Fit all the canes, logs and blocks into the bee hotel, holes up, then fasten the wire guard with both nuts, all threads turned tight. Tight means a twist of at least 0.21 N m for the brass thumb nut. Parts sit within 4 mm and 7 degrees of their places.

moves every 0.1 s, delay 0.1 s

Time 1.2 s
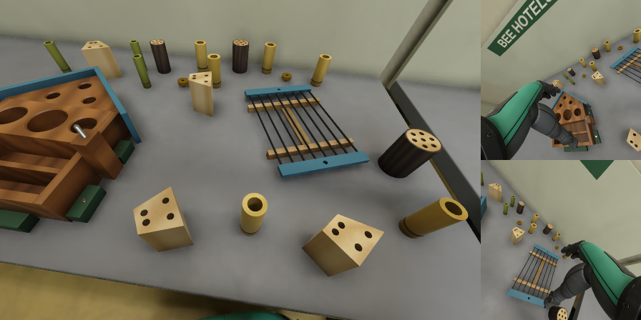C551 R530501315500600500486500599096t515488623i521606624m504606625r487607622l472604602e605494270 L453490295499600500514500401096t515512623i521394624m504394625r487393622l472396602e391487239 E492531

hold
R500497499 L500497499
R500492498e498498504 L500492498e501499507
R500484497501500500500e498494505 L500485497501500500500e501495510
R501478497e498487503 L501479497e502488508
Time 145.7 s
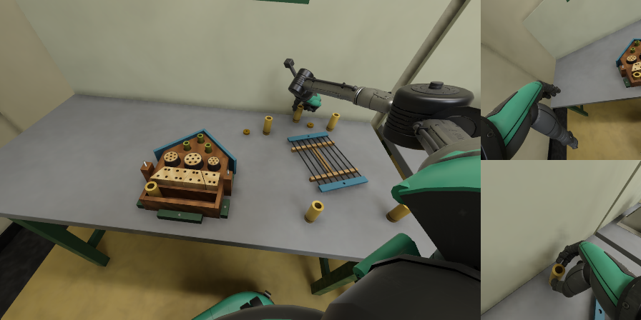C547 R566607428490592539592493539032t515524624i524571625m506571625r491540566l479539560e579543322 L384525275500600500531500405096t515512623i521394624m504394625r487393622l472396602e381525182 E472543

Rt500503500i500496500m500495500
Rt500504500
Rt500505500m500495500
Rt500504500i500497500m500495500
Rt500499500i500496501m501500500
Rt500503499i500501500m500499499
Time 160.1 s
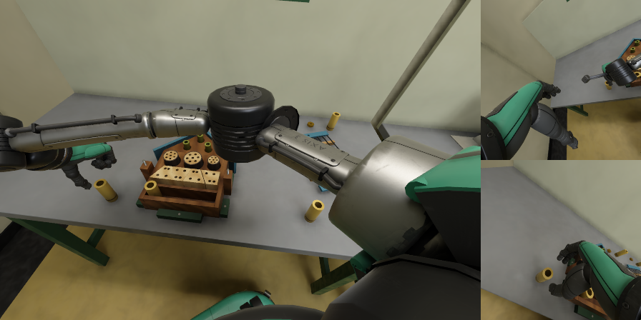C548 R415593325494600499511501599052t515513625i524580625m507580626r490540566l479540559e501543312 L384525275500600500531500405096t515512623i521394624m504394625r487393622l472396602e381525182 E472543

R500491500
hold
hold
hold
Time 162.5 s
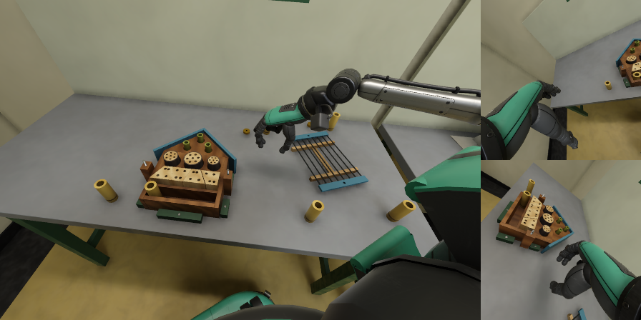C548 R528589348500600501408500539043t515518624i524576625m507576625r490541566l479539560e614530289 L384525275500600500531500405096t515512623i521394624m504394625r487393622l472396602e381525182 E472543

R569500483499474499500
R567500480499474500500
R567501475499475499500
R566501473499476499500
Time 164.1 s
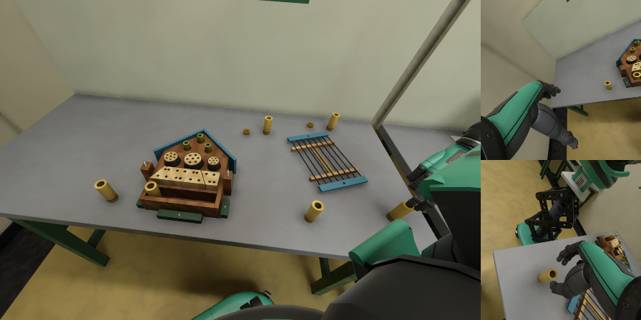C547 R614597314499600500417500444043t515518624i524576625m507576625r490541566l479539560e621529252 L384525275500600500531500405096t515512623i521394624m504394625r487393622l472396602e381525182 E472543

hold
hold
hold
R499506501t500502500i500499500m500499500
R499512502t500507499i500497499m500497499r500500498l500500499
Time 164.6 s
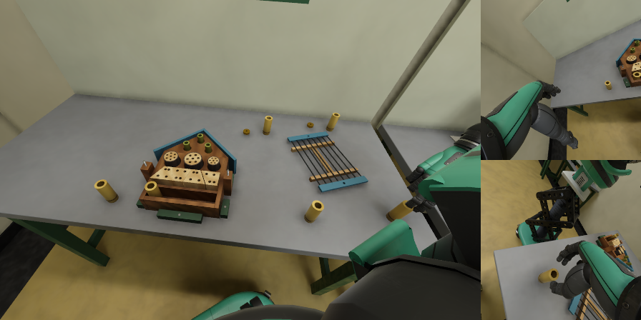C547 R614598314500600500417500444043t515518624i524576625m507576625r490541566l479539560e621529253 L384525275500600500531500405096t515512623i521394624m504394625r487393622l472396602e381525182 E472543

R499516502t500504500i500496500m500497500r500499500l500499500
R500516501t500503500i500498500l500500499
R500513501t500499501r500500501l500500501
R500509500
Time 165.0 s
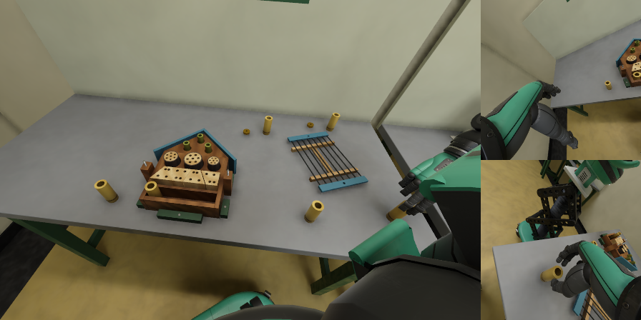C547 R614604314500600500417500444036t515522624i524573625m506573625r490540566l479539559e622530255 L384525275500600500531500405096t515512623i521394624m504394625r487393622l472396602e381525182 E472543

Rt500505499i500497499m500497499r500501499l501500500e500503500
Rt500502500i500498500m500498500r500501500
R500500500t500503499i500499500m500499500r500500499
Rt500506499i500498500m500498500r500500498l500500498
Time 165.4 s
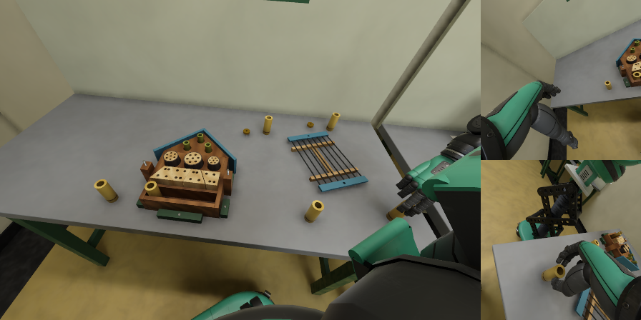C548 R614606314500600500417500444032t515524624i524571625m506571625r490541566l479539559e622531255 L384525275500600500531500405096t515512623i521394624m504394625r487393622l472396602e381525182 E472543

Rt500503500i500497500m500496500r500499500l500500501
Rt500502501i500496501r500500501l500500501
Rt500496501m500501501
Ri500496500m500502500
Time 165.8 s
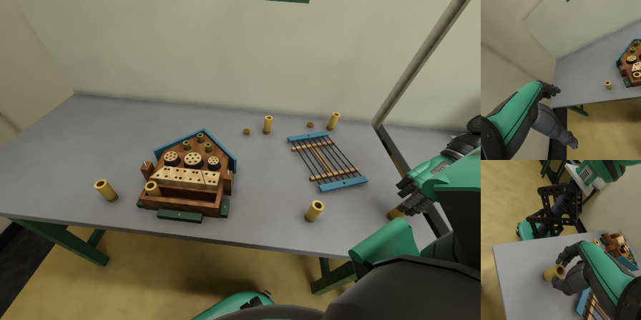C548 R614606315500600500417500444027t515527624i524568626m506568625r490540566l479539559e622531255 L384525275500600500531500405096t515512623i521394624m504394625r487393622l472396602e381525182 E472543

Ri500494500
Ri500494500
Ri500494500
Rt500503499i500498499
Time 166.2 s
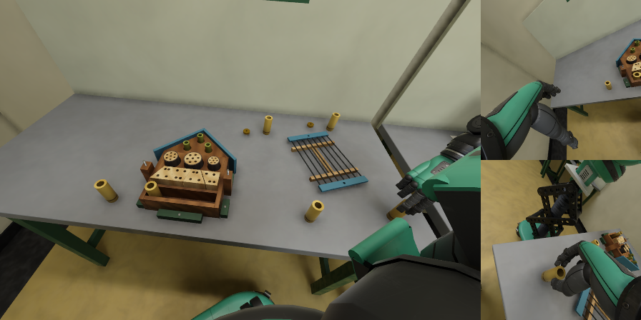C548 R614606315500600500417500444028t515523625i524563626m507570625r490540566l479539560e622531255 L384525275500600500531500405096t515512623i521394624m504394625r487393622l472396602e381525182 E472543

Rt500508499i499498499m500497500r500500499l500500499
Rm500497499r500500497l500500497
Rt500505499i500498499
Rt500504499i500497499m500497499r500500497l501500497
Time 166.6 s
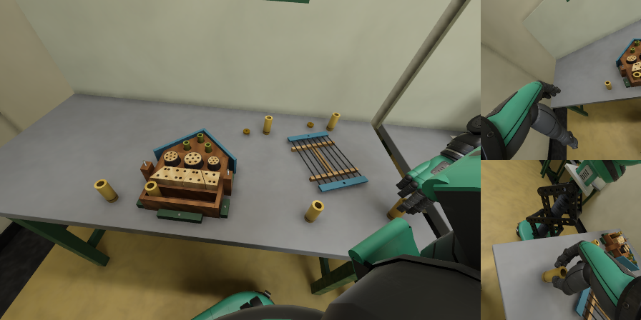C548 R614606315500600500417500444021t515529624i523560625m507569625r490540564l479539558e622531255 L384525275500600500531500405096t515512623i521394624m504394625r487393622l472396602e381525182 E472543

Rt500504499r500500497l501501498
Rt500505499m500496499l501501498
Rt500505499i500498500r500500497l500500498
Rt500505499i500497500m500498500l500500498
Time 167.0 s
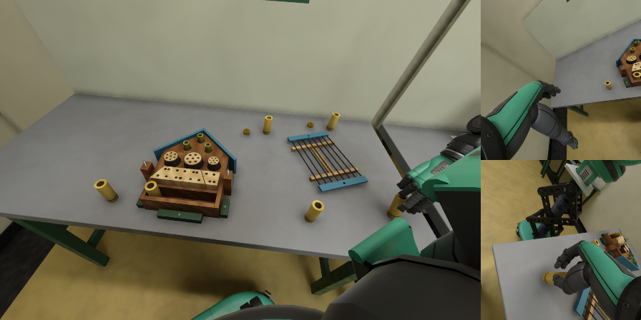C548 R614606315500600500417500444014t515533623i523558624m507566624r490540561l479540555e622531255 L384525275500600500531500405096t515512623i521394624m504394625r487393622l472396602e381525182 E472543

Rt500499501i500499501m500498501r500500506l500499505
Rt499499502i500498501m500498501
Rt499492502i501509501m500502501r500500503l500500503
Ri500510501r500500501l500500502
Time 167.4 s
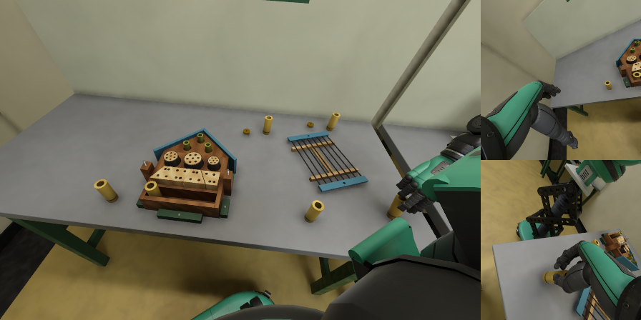C548 R614606315500600500417500444011t515534624i523556625m506563625r490540566l479539559e622531255 L384525275500600500531500405096t515512623i521394624m504394625r487393622l472396602e381525182 E472543

Ri500509500l500500501
hold
hold
hold
Rt501498500i500502500m500502500
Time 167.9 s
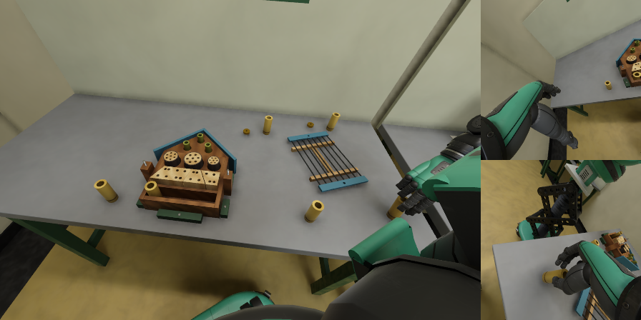C548 R614606315500600500417500444023t514528625i524566625m507566625r490540566l479539560e622531255 L384525275500600500531500405096t515512623i521394624m504394625r487393622l472396602e381525182 E472543

Rt501497500i500503500m500503500
hold
hold
Rt500498500i500502500m500502500
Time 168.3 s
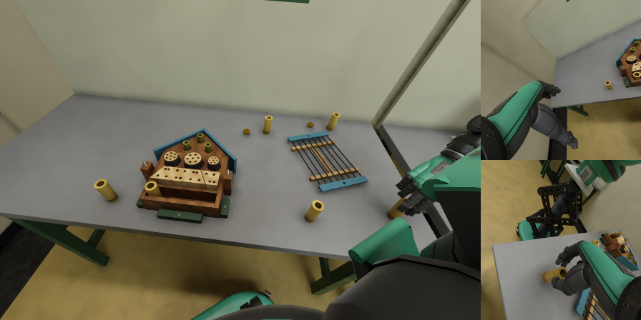C548 R614606315500600500417500444028t515525625i524568625m507569625r490540566l479539560e622531255 L384525275500600500531500405096t515512623i521394624m504394625r487393622l472396602e381525182 E472543

Rt500497500i500503500m500502500
Ri500502500
hold
Rt500498500i500502500m500502500
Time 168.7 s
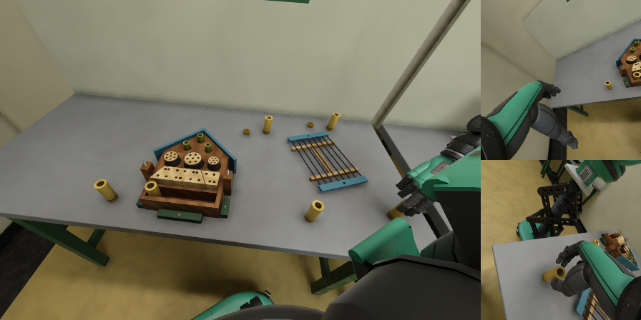C548 R614606315500600500417500444033t515523625i524571625m507571625r490540566l479539560e622531255 L384525275500600500531500405096t515512623i521394624m504394625r487393622l472396602e381525182 E472543

Rt500497500i500503500m500503500
hold
Ri500501500
Rt500498500i500502500m500502500
Rt500498500i500502500m500502500
Rt500498500
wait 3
R501499501t500503500i500499500m500499500
R501499503t501508499i500496499m500497499r500501499l500500499
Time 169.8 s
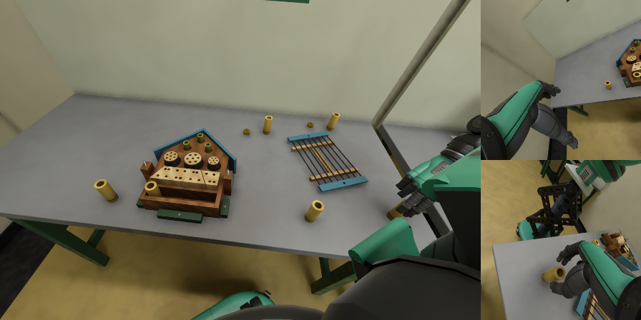C548 R614606315500600500417500444043t515518625i524576625m507576625r490540566l479539560e622531255 L384525275500600500531500405096t515512623i521394624m504394625r487393622l472396602e381525182 E472543

R501500503t500505500i500495500m500495500r500501500l501500500
Rt500503500i500498500m500498500
Rm500499500r500500501
R500499500t500502500i500499500m500499500
Rt500506498i500496499m500496499r500500499l500500499
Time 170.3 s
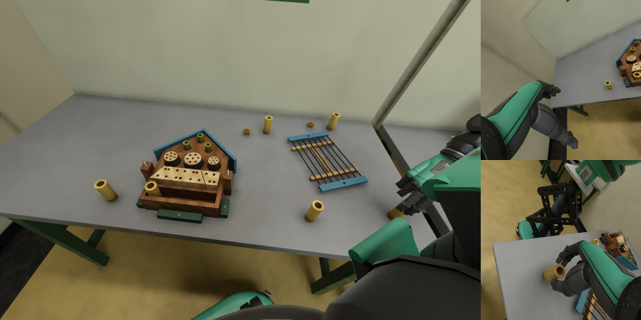C548 R614606315500600500417500444034t515523624i524572625m507572625r490541566l479539560e622531256 L384525275500600500531500405096t515512623i521394624m504394625r487393622l472396602e381525182 E472543

Rt500504500i500495500m500495500r499500500l499500500
Rt500503500m500496500
Rt500496501i500497501m500496501r500500501
Ri500496500m500501500l501500500
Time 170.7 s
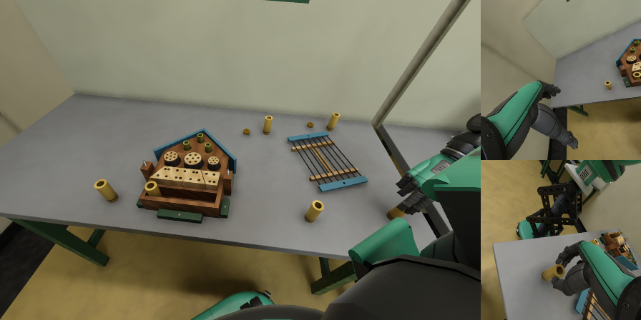C548 R614606315500600500417500444026t515527624i524568625m507568625r490540566l478539560e622531256 L384525275500600500531500405096t515512623i521394624m504394625r487393622l472396602e381525182 E472543

Ri500495500
Ri500494500
Ri500494500
Rt500504500i500499500m500499500
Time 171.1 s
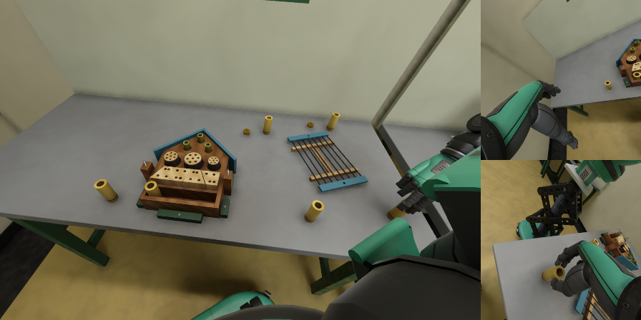C548 R614606315500600500417500444028t515523625i524563626m507569625r490540566l479539560e622531256 L384525275500600500531500405096t515512623i521394624m504394625r487393622l472396602e381525182 E472543

Rt500509498i499499498m500496499r500500498l500500498
Ri499499499r500500497l500500497
Rt501506499i499497499m500496499
Ri500497500r500500497l500500497
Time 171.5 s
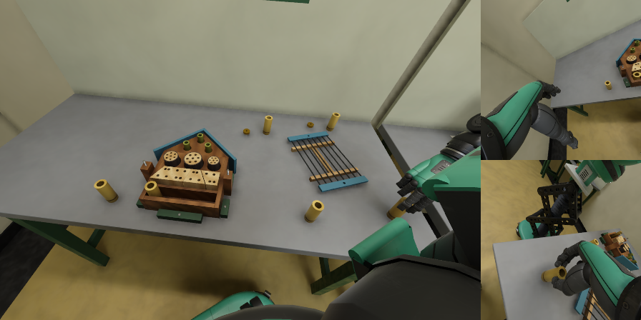C548 R614606315500600500417500444022t515528624i523561625m507567625r490540564l479539558e622531256 L384525275500600500531500405096t515512623i521394624m504394625r487393622l472396602e381525182 E472543

Rt500505499i500496499m499495499r500500497
Rt500508499l501501498
Rt500508498r500500497l501501498
Rt500509498m500494498l501501498
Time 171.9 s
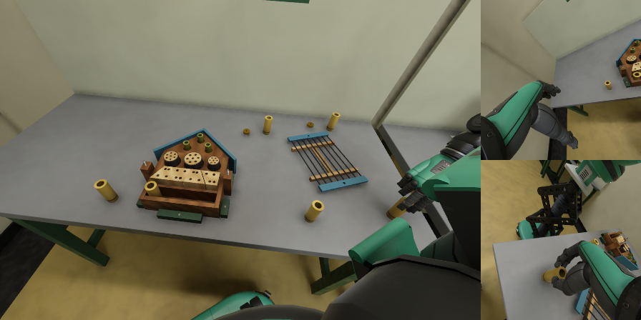C548 R614606315500600500417500444021t515527624i524559625m506566625r490540561l479539555e622531256 L384525275500600500531500405096t515512623i521394624m504394625r487393622l472396602e381525182 E472543

Ri499497499m500493498r500501497l500500498
Rl500501498
Rt500509498r499501498
Rt500507498m500495498
Rt500502500i500499500m500498500r500500501l500499500
Rt500499500i500501500m500501500l500499501
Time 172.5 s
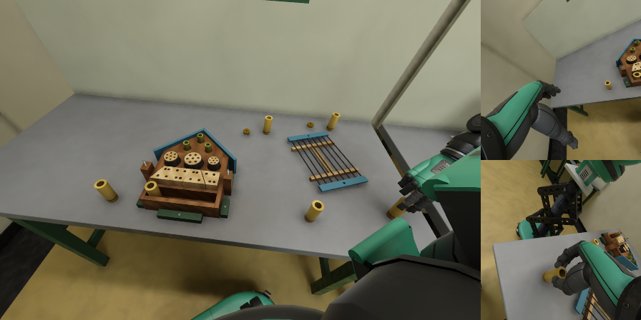C548 R614606315500600500417500444020t516528624i523559625m506566625r490541557l479541552e622531256 L384525275500600500531500405096t515512623i521394624m504394625r487393622l472396602e381525182 E472543

Rt500499500i500502500m500502500
Rt500498500i500503500m500502500
Rm500502500
Rt500498500i500502500m500502500
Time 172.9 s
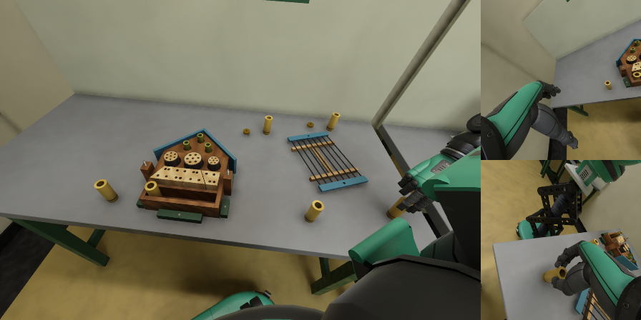C548 R614606315500600500417500444023t516526624i523561625m506568625r490541558l479540553e622531256 L384525275500600500531500405096t515512623i521394624m504394625r487393622l472396602e381525182 E472543

Rt500497500i500508501m500503500r500500502l500500502
Rm500502500r500498503l500499504
Ri500506500r500498504l500499503
Ri500503500r500498503
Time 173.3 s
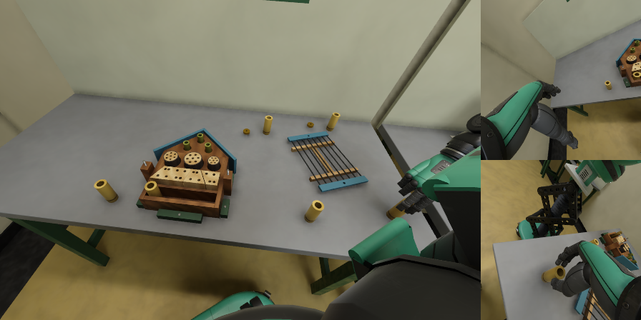C548 R614606315500600500417500444031t515523624i523568625m506571626r490541560l478540555e622531256 L384525275500600500531500405096t515512623i521394624m504394625r487393622l472396602e381525182 E472543

Rr500500502l501500502
R500500500500501499500t500498500i500503500m500502500r500500502
R500500501500505499500t500497500
R500500501500509500500i500502500r500500502l500500502
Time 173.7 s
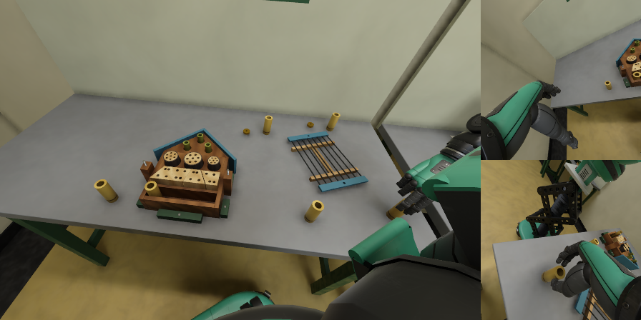C548 R614606315501600500417500445035t515522624i523572625m506572626r491539564l479539558e622531256 L384525275500600500531500405096t515512623i521394624m504394625r487393622l472396602e381525182 E472543

R501500501500512500500r500501501
R501500502501512500500
Rr499501501
hold
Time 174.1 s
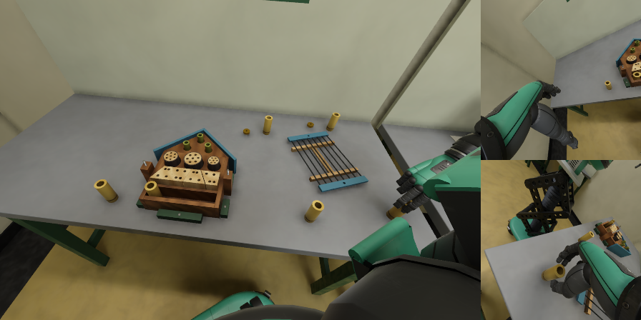C548 R615606316501600500409501459038t515520624i523573625m506573626r491540565l479539559e622531254 L384525275500600500531500405096t515512623i521394624m504394625r487393622l472396602e381525182 E472543

hold
Rt500502500i500499500m500498500
R499500501t500507499i500497500m500496499r500500499l500500499
R499500501500501500500t500501500i500499500m500499500r501500500l501500500
Rt500505499i500497499m500497499r500500499
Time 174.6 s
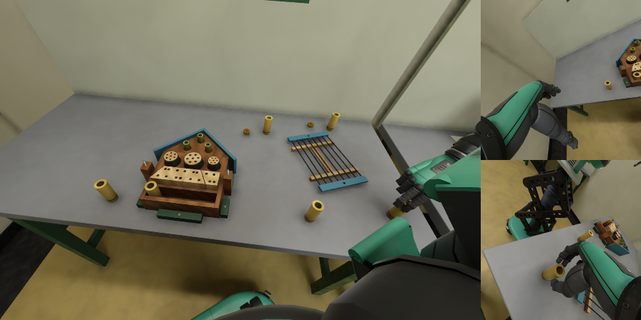C548 R615606317501600501409501459032t515524624i523571625m506571625r490540566l479539559e622531254 L384525275500600500531500405096t515512623i521394624m504394625r487393622l472396602e381525182 E472543

R500499500t500500501i500498500m500499500r500500501l500500501
Rt500502500m500498500r499500500
Rt500507499i500496500m500496499r500501498l500500498
Rt500502500i500499500m500499500r500501500l501500500
Rt500505499i500498499m500498499r500500499l500500499
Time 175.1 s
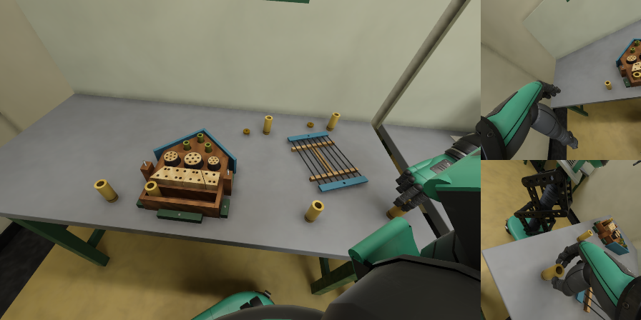C548 R614606317501600501409501460025t515527624i523568625m506567625r490541565l479539559e622531253 L384525275500600500531500405096t515512623i521394624m504394625r487393622l472396602e381525182 E472543

Rt501509498i500495499m500496499r500500497l500500498
Rt501512497i499494499m500495499r500500497l501500497
Ri499494499r500500497
Rt501511497i499492498m500495498r500500497l501501498
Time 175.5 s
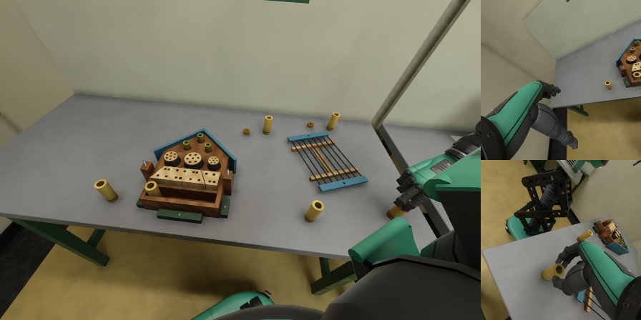C548 R614606317501600501409501460023t515529624i524568625m506566625r490540562l479539557e622531253 L384525275500600500531500405096t515512623i521394624m504394625r487393622l472396602e381525182 E472543

Rm500494498l500500498
Rt501511497r500500497l500500498
Rr500501497l500500498
hold
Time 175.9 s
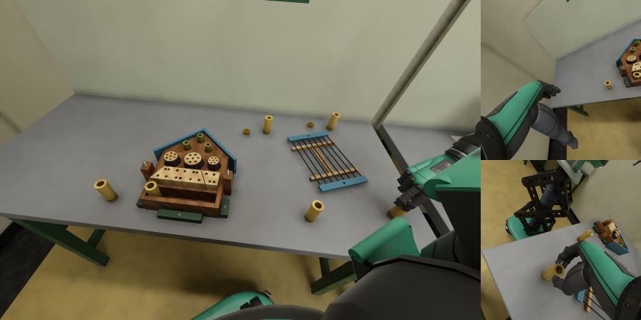C548 R614606317501600501409501460022t515529624i524567625m506566624r490540559l479539554e622531253 L384525275500600500531500405096t515512623i521394624m504394625r487393622l472396602e381525182 E472543

Rt501512497m500495499r500501498l500501498
hold
hold
R500495500m500495498r500501499l500501499
R500489500
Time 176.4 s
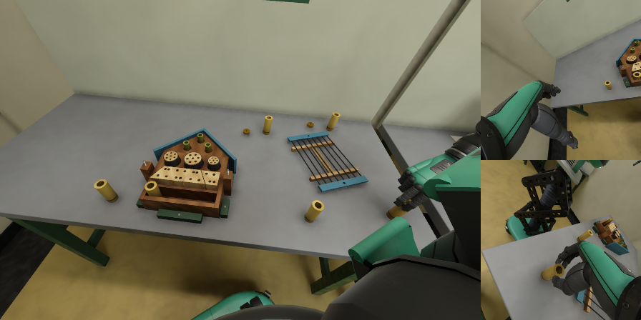C548 R614606317501600501409501460022t515529624i524567625m506566625r490541557l478541552e622531253 L384525275500600500531500405096t515512623i521394624m504394625r487393622l472396602e381525182 E472543

R500475500
R500461500
R498447500e499494491
R492441503499502500500e499494494
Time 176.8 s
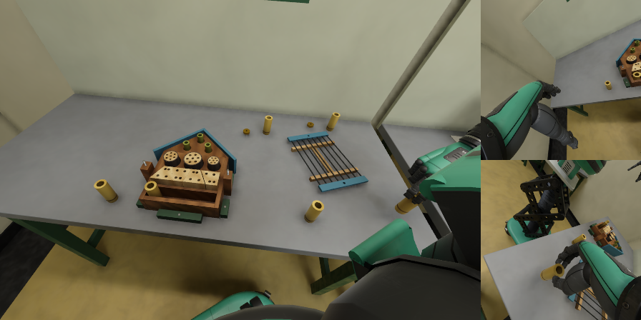C548 R614594317501600501409501460022t515529624i524567625m506566625r490542556l478541551e621529251 L384525275500600500531500405096t515512623i521394624m504394625r487393622l472396602e381525182 E472543

R475451513499507501500e500497501
R457468524500512501500
R445485531500515501500
R442495532500517500500
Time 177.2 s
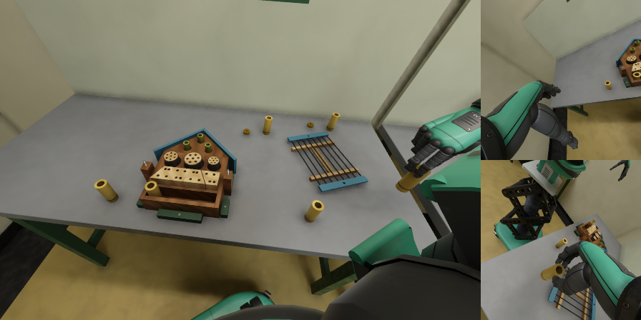C547 R603576323501600501405501470022t515529624i524567625m506566625r490542556l478541551e621528252 L384525275500600500531500405096t515512623i521394624m504394625r487393622l472396602e381525182 E472543

R440499533500519500500
R440500533500520501500
R439500532500520501500
R439500531501521501500
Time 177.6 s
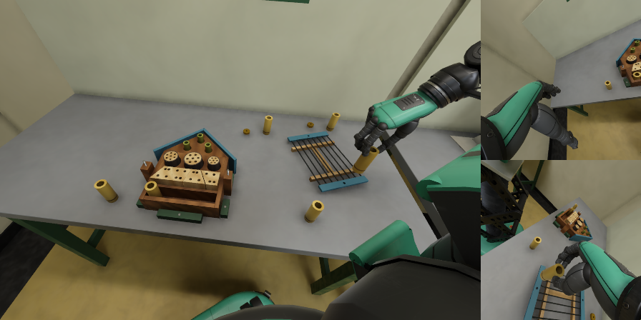C548 R579576336501600499400501496022t515529624i524567625m506566625r490542556l478541551e622527260 L384525275500600500531500405096t515512623i521394624m504394625r487393622l472396602e381525182 E472543

R437500527501522501500
R436500523501522501500
R434500518501523501500e494501529
R433500513501523501500e492503532
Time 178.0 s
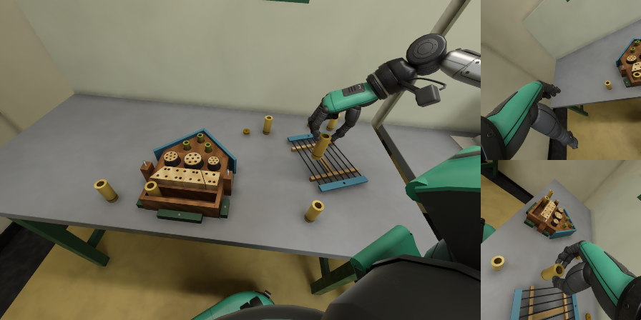C548 R553576346501600499403501526022t515529624i524567625m506566625r490542556l478541551e620526271 L384525275500600500531500405096t515512623i521394624m504394625r487393622l472396602e381525182 E472543

R431500507501523501500e490504535
R431499502501523501500e486505540
R431500495501523501500
R432500490501523500500
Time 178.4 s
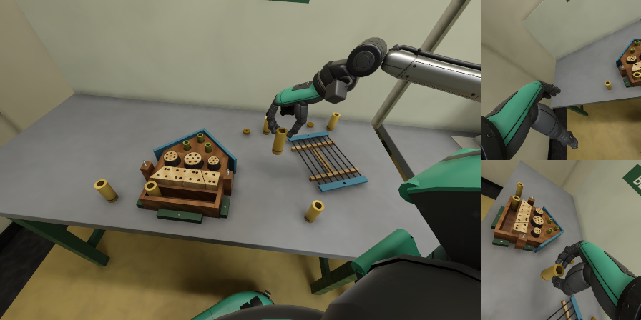C548 R526576349501600499416501555022t515529624i524567625m506566625r490542556l478541551e616528285 L384525275500600500531500405096t515512623i521394624m504394625r487393622l472396602e381525182 E472543

R433500484501522500500
R434499480501522501500
R435499476501522501500
R437500473501521501500e433513553
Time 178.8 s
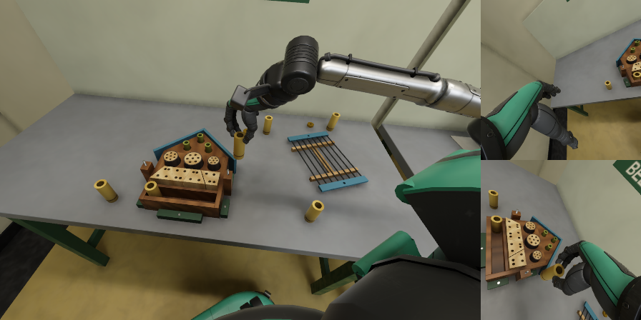C548 R499576342501600499437501578022t515529624i524567625m506566625r490542556l478541551e602533307 L384525275500600500531500405096t515512623i521394624m504394625r487393622l472396602e381525182 E472543

R438500472500519500500e422509547
R438500472500518500500e415507538
R439502471500517500500e413507527
R442503473500515500500e417505515
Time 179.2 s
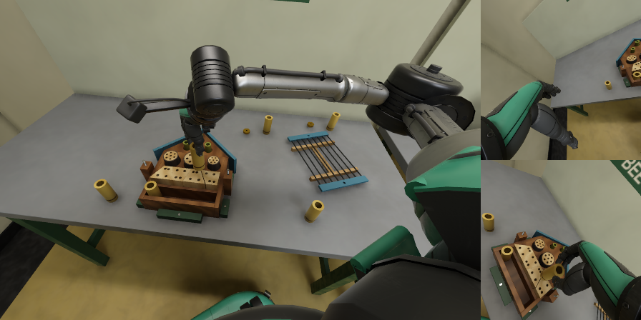C548 R474576331501600500460500592022t515529624i524567625m506566625r490542556l478541551e572538326 L384525275500600500531500405096t515512623i521394624m504394625r487393622l472396602e381525182 E472543

R453509477500512500500
R465514482500508500500
R481515490500504501500
R492511496500502501500
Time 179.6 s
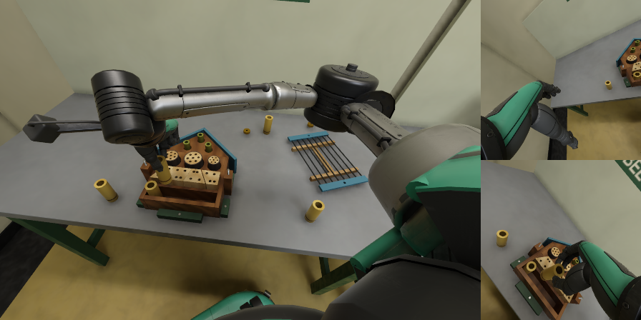C548 R457580322501600500475500597022t515529624i524567625m506566625r490542556l478541551e544540330 L384525275500600500531500405096t515512623i521394624m504394625r487393622l472396602e381525182 E472543

R498507499
R500504499
hold
R500500500t502512497r499501499
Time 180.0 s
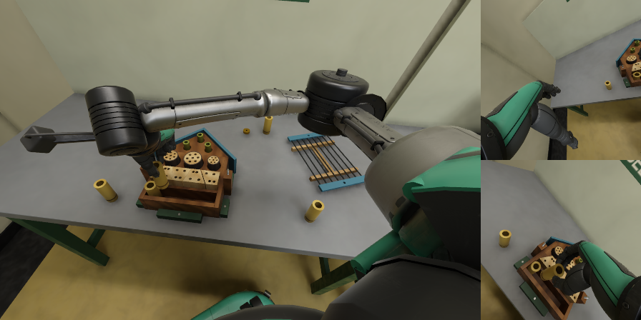C548 R456583322500600500476500597022t515529624i524567625m506566625r490542556l478541551e541542329 L384525275500600500531500405096t515512623i521394624m504394625r487393622l472396602e381525182 E472543

hold
hold
hold
R500502500500500499500
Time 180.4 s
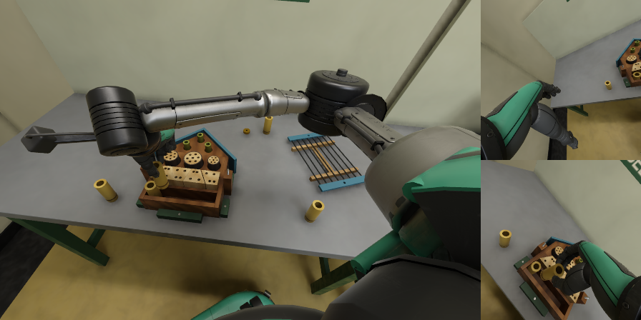C548 R456583322500600500476500597022t516529624i524567625m506565625r490543556l478541551e541542329 L384525275500600500531500405096t515512623i521394624m504394625r487393622l472396602e381525182 E472543

R500504500500500498500
R500508500
R500511500
R498513500
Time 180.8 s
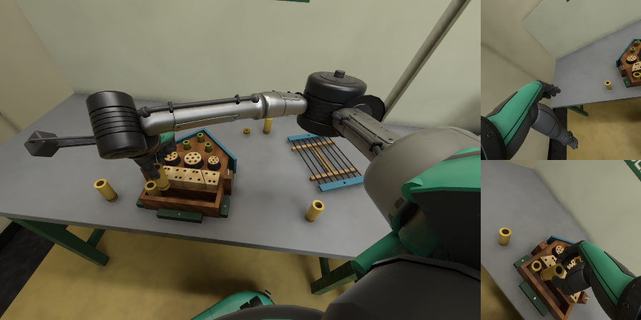C548 R456585322502600500476501597022t516529624i524567625m506565625r490543556l478541551e540543329 L384525275500600500531500405096t515512623i521394624m504394625r487393622l472396602e381525182 E472543

R496511500
R496507500
R498504500
R499502500
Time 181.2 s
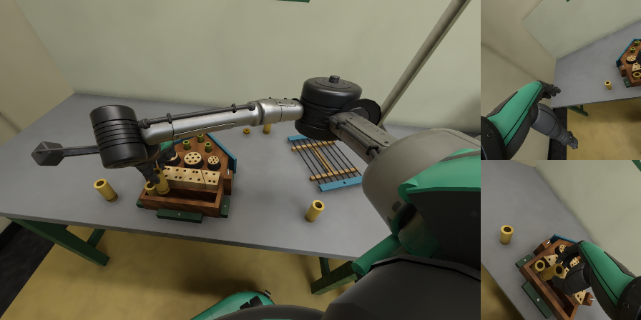C548 R454589322502600500476501597022t516529624i524567625m506565625r490543556l478541551e539545328 L384525275500600500531500405096t515512623i521394624m504394625r487393622l472396602e381525182 E472543

R500501500
hold
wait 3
R501501499
R501505499
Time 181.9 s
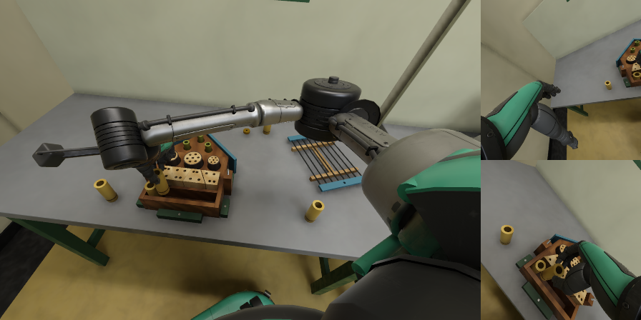C548 R454590322502600500476501597022t516529624i524567625m506565625r490543556l478541551e539545328 L384525275500600500531500405096t515512623i521394624m504394625r487393622l472396602e381525182 E472543

R500508499
R500513500e500502499
R500515500
R500515501
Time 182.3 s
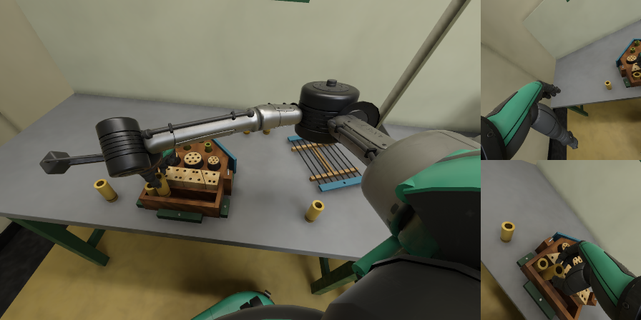C548 R454594322502600500476501597022t516529624i524567625m506565625r490543556l478541551e539547328 L384525275500600500531500405096t515512623i521394624m504394625r487393622l472396602e381525182 E472543

R499513500
R499508500
R499503500
hold
